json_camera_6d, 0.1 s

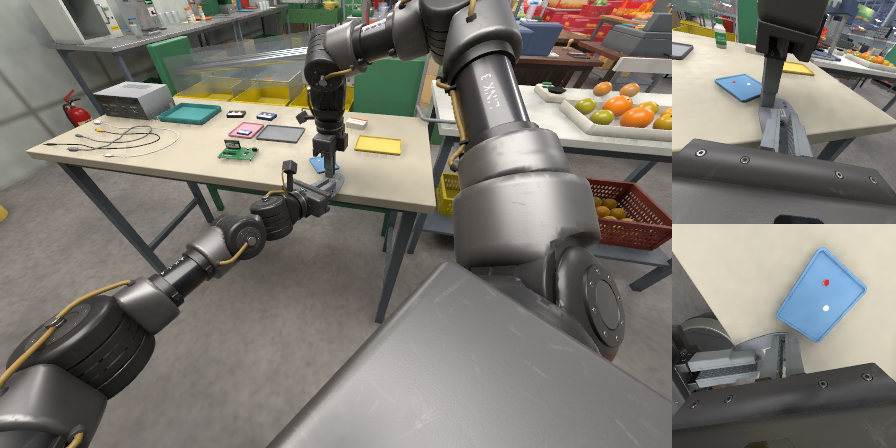R -17 -147 692, 0 70 71, 34 -67 66, 6. L -19 -106 651, 53 -45 72, 84 39 -38, 12. Camera 404, 0 -70 -71
{"right": {"position": [-0.017, -0.147, 0.692], "rotation": [-0.939, -0.249, 0.239, 0.345, -0.670, 0.658], "gripper": 0.006}, "left": {"position": [-0.019, -0.106, 0.651], "rotation": [0.107, -0.804, -0.585, 0.839, 0.389, -0.381], "gripper": 0.012}}

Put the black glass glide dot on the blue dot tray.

{"right": {"position": [-0.016, -0.145, 0.695], "rotation": [-0.939, -0.247, 0.241, 0.345, -0.668, 0.659], "gripper": 0.008}, "left": {"position": [-0.020, -0.104, 0.654], "rotation": [0.110, -0.808, -0.579, 0.839, 0.388, -0.382], "gripper": 0.012}}
